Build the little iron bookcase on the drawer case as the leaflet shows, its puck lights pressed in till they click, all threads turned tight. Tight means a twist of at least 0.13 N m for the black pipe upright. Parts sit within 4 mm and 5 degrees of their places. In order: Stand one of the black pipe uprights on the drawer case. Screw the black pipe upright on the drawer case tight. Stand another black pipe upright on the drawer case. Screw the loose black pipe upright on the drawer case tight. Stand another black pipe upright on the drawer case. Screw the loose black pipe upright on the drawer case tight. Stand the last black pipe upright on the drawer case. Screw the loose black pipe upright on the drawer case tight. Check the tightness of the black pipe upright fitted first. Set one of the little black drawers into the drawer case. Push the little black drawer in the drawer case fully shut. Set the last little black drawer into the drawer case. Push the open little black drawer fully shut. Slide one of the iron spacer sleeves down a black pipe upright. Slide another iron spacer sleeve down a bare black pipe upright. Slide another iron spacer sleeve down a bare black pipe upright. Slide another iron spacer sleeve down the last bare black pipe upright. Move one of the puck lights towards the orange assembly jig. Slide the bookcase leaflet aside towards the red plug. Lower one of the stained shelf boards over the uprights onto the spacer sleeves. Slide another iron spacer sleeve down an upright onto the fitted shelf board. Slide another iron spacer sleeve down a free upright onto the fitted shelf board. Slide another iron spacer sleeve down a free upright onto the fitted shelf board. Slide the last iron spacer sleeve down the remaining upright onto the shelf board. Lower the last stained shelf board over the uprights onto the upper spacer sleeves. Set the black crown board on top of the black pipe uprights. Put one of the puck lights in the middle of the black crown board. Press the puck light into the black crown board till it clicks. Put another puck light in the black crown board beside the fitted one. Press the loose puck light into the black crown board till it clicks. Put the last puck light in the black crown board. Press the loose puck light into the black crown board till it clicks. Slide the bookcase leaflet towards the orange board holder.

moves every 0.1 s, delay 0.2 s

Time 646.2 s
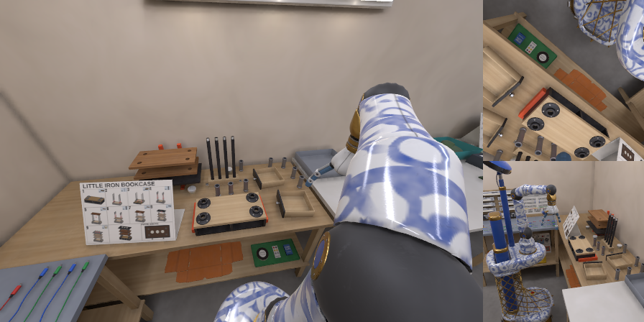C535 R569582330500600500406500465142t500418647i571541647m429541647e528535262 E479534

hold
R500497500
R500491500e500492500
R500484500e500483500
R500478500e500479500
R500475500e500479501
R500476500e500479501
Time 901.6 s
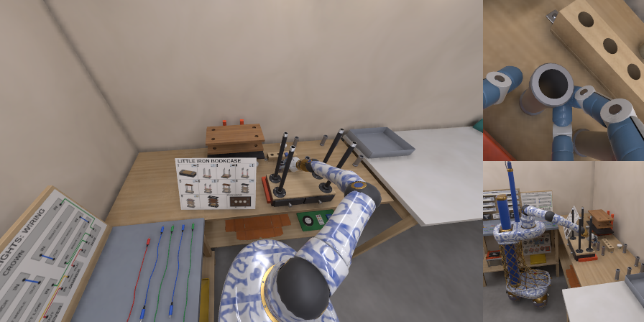C546 R573693434466566567589500545025t500453646i506503648m493503648e599612321 E494546

Rt500505500
Rt500505500
Rt500505500
Rt500501500i496498498m505499498
Rt500506498i489494493m512494493
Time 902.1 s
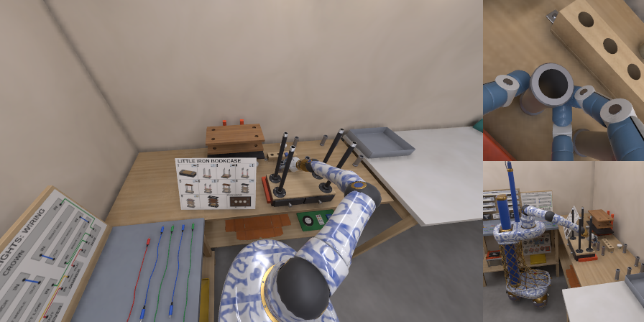C546 R573693434466566567589500546020t500460647i506503648m493503648e599612321 E494546

Rt500512497i482490488m519490488
Rt500516496i478488484m522488484
Rt500515496
Rt500515496i478489485m522489485
hold
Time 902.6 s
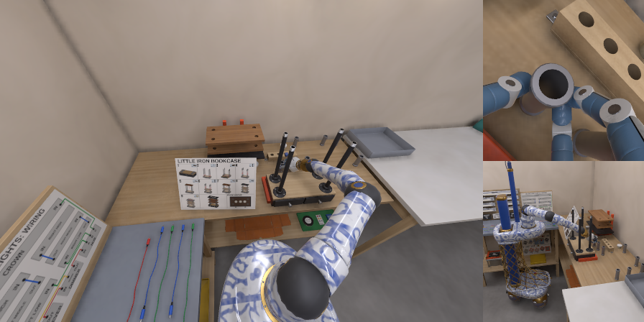C546 R573693434466566567589500546017t500462646i506502647m495501647e599612321 E494546

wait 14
R500496500
R500489500
R500479500
R500468499
R499458498
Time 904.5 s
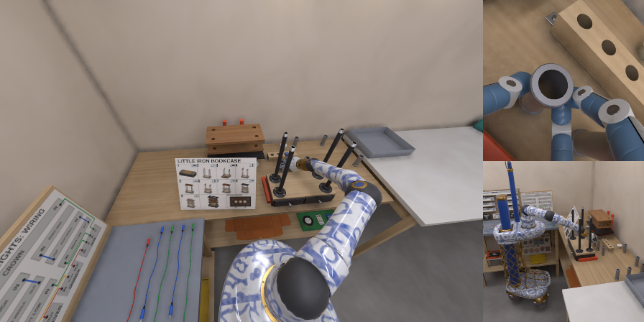C546 R573691434466566567589500546016t500462646i505501647m495501648e599610320 E494546

R499450498m522490484
R498447497e498464490
R498446496500501500500e497464488
R499445496e493462488
R498444496499501501500e491465489
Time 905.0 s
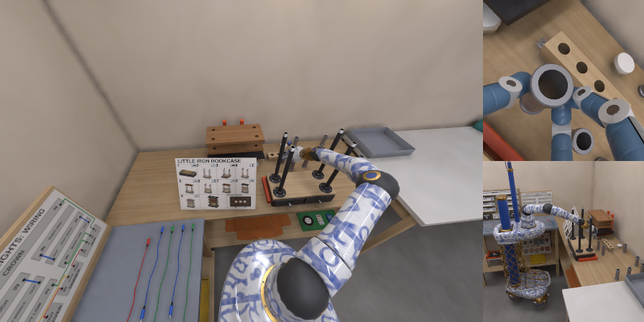C546 R572668433466566567589500545016t500462646i505501647m495501647e598593317 E494546

R500445496
R504446494500501500500
R508446492
R513448489
R519450487
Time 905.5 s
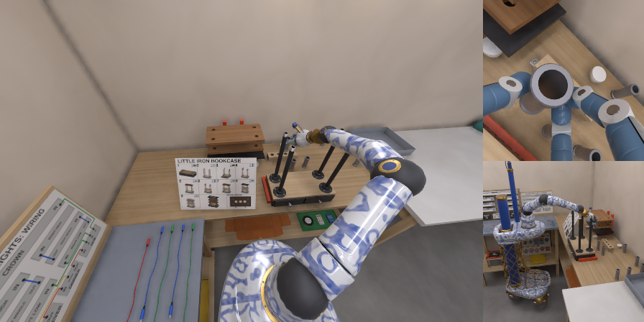C546 R573639430468566568590500543016t500462646i505501647m495501647e594574309 E494546

R524452485500501500500
R528456483
R533460481
R537463480500501501500
R539466478e508499485
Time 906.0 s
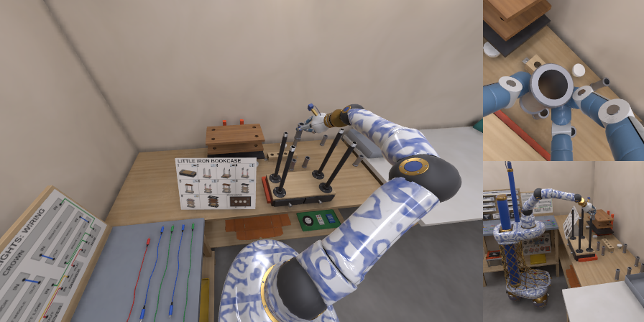C546 R583612422469566568591500542016t500462646i505501647m495501647e592563299 E494546

R538469476e508500486
R539473475500501500500e507500486
R538477473
R537480471499502500500
R536484470499502500500
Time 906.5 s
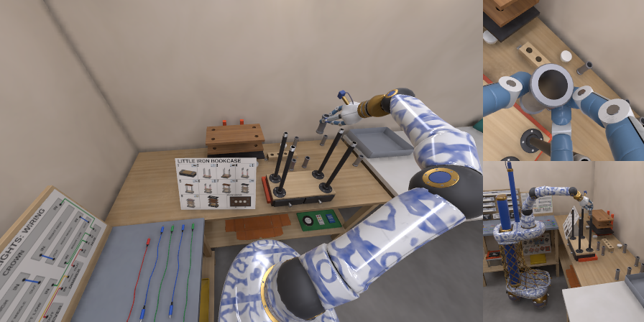C546 R603595410470566569592500540016t500462646i505501647m495501647e595561291 E494546

R534488470500502500500
R530491473500502500500
R521494479
R512497488499501500500
R505499495
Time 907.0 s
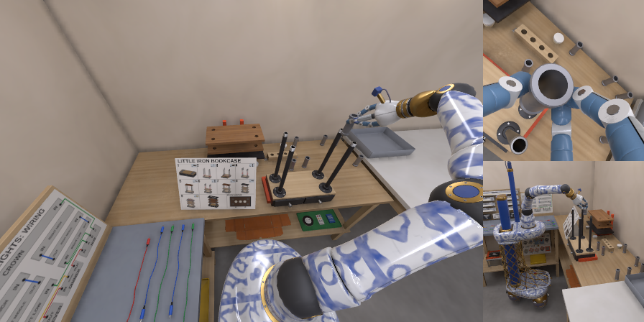C546 R621586394472567569593500537016t500462646i505501647m495501647e597560282 E494546

hold
hold
R504501490
R507504482
R507505481
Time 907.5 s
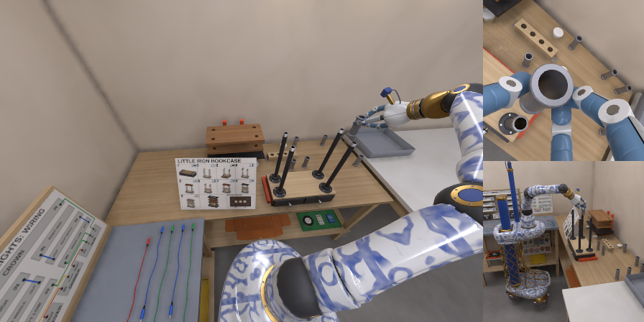C546 R624586391473567569593500536016t500462646i505501647m495501647e598560281 E494546

R504506487
R502506494
R501504498
R500504499
R499505500
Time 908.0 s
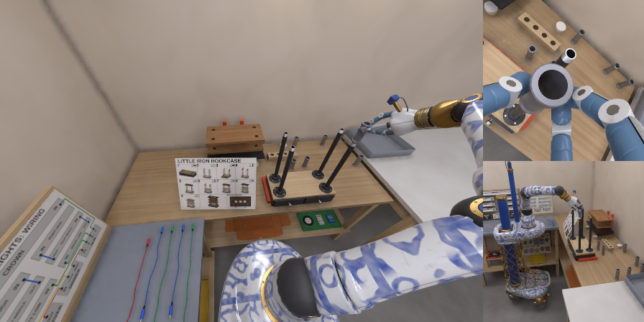C546 R627589384473567569593500536016t500462646i505501647m495501647e598559274 E494546

R499505500e504504498
R500505499
R501503499
hold
hold
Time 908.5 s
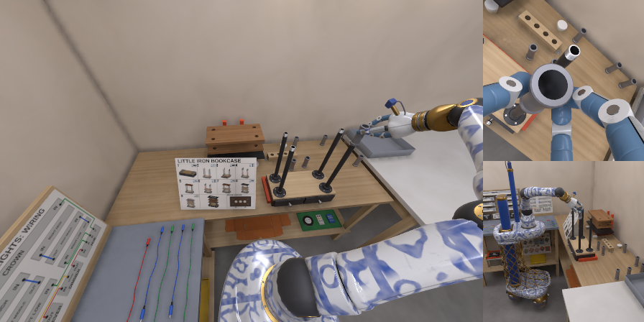C546 R627592384473567569593500536016t500462646i505501647m495501647e599560273 E494546

R499513500
R499527499
R500536499
R500542499
R500545499
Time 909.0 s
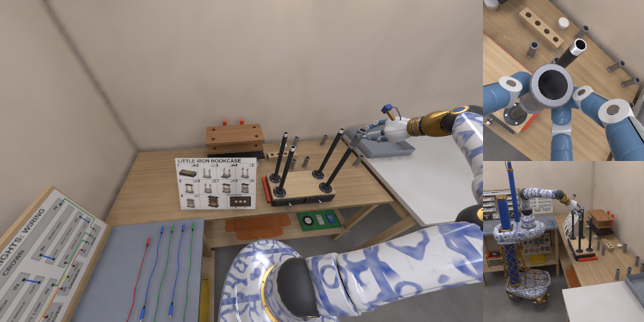C546 R627598384473567569593500536016t500462646i505501647m495501647e601561272 E494546

R500545499
R499545499e513518496
R499545499
R500544498
R499545498
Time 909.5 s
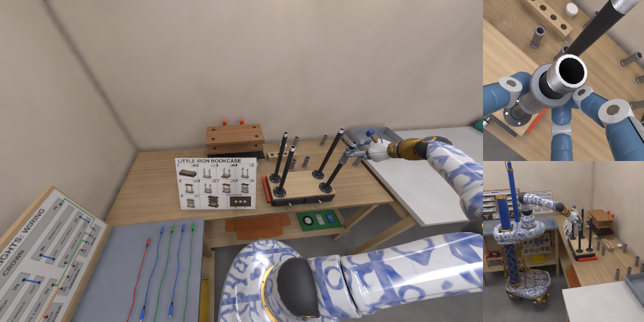C546 R627622384473567569593500536016t500462646i505501647m495501647e606569269 E494546

R499545499
R499545499t500516495i478488484m522489484
R499546499
R499545499
R499541498t500515496
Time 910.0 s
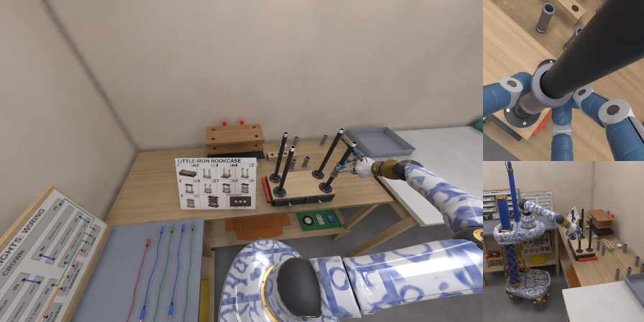C546 R627647384473567569593501536016t500463646i505502648m495501647e612580270 E494546

R499536498e508523502
R499526499e506519501
R499516499i477488484
R499507499
hold
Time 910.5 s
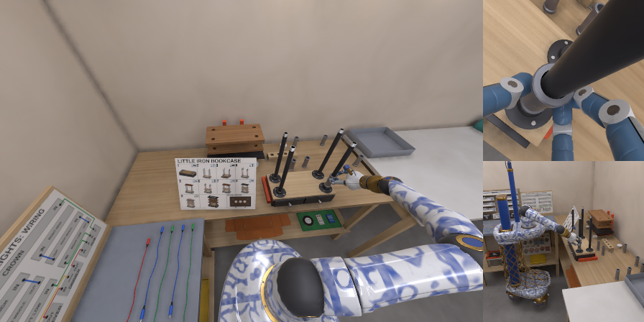C546 R627668383473567569593501536016t500463646i505502648m495501648e617592271 E494546

hold
R499502499t500485501i503503500m496503500
hold
Rt500485501m497503500
Rt500487499i499500498m500501499
Rt500493499i499499498
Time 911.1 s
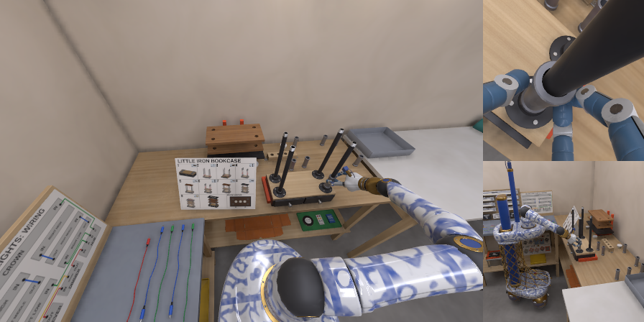C546 R627670383473567569593501536026t500454647i508504648m493503647e617593271 E494546

Rt500497500i498498498
Rt500501500i498497498
Ri497496498
Rt500501500i496495498
Ri496495498
Ri495495498
hold
R500499499
R502496496i496496497
R504492492i497497497
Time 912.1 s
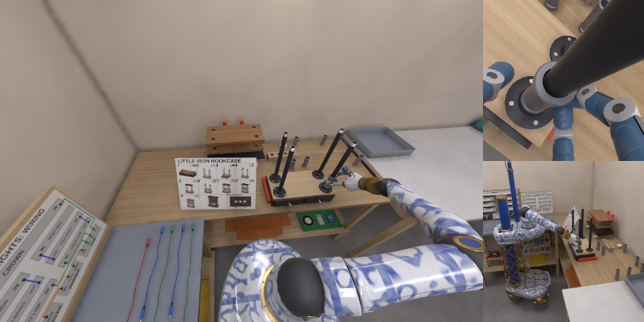C546 R627670383473567569593501536032t500445647i507504647m492504647e617593271 E494546

R507486485500501500500i499498498m501500500
R508483478500502500500i501501500
R498488468500505500500i501502501
R486497460500508501500i501502501
R477504459500511501500t500499500
